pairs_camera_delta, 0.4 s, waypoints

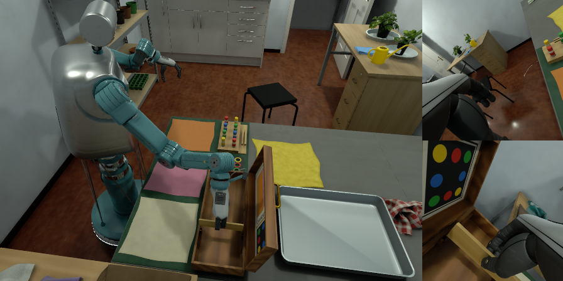R 36 291 927, -1 77 64, -12 63 -77, 1, tips 15 40 124, 21 55 125, 5 55 125. L -220 -350 1466, 7 72 69, -91 33 -25, 70, tips 15 -4 125, 21 -89 126, 4 -89 125. Base. Camera 927, 0 -75 -66

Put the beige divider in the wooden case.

R: position x=+3 y=+5 z=+3 rotation rx=-1.1 ry=-0.1 rz=-0.7 grip=-1 thumb thumb_x=+2 thumb_y=+17 thumb_z=-7 index index_x=-1 index_y=-11 index_z=-4 middle middle_x=+0 middle_y=-6 middle_z=-3 | L: position x=+0 y=+0 z=+0 grip=+1 thumb thumb_x=+0 thumb_y=+0 thumb_z=+0 index index_x=+0 index_y=+0 index_z=-1 middle middle_x=+0 middle_y=+0 middle_z=+1 | base forward=+0 left=+0 turn_left=+0.0
